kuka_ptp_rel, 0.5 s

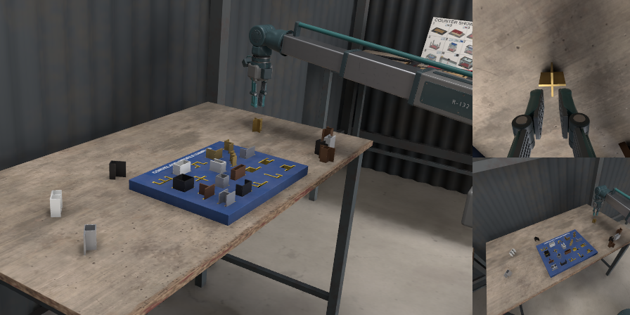R joints 9 95 209 209 0 -96 17, 913 -132 953, 0 0 -100, -43 -90 0, 16. Torso joints 607. Base. Camera -9 1518 1465, 48 -80 -36, -84 -54 6

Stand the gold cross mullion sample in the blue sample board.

PTP_REL {A1 0.10, A2 -0.57, A3 0.5, A4 0.5, A5 0.19, A6 0.75, A7 0.18}
